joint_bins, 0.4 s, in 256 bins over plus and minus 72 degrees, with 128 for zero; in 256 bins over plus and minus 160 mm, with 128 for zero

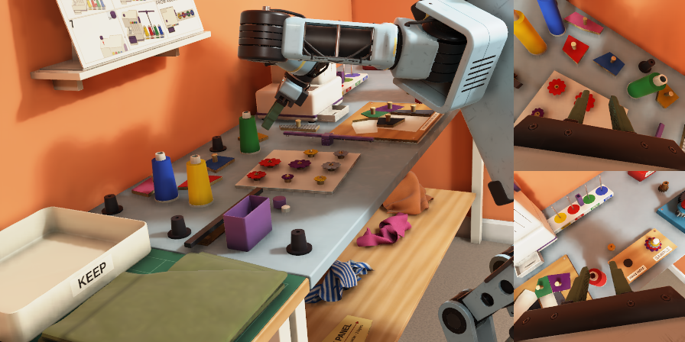R joints 107 68 -70 122 -121 75 55, 559 -327 178, 65 0 -76, 0 -100 0, 36. L joints 142 58 -120 127 -121 90 117, 496 358 117, 41 44 -80, 73 -68 0, 36. Torso joints 374. Base. Camera -722 1245 551, 77 -53 -35, -59 -80 -10

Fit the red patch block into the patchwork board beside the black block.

128 128 128 128 128 128 128 84 128 128 128 128 128 128 128 84 128 127 140 126
